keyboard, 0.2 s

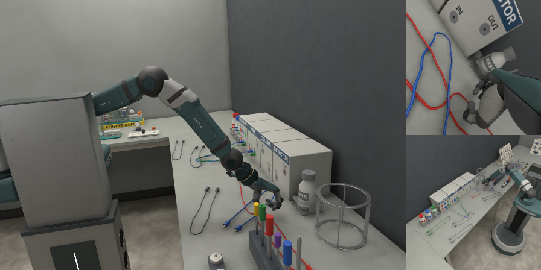R 186 564 843, 5 97 -25, 98 0 19, 9, tips 17 30 106, 18 65 108, 7 43 74. Base. Camera 588, -2 30 95, 100 8 0

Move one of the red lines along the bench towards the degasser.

> d1 f10 s1 x1
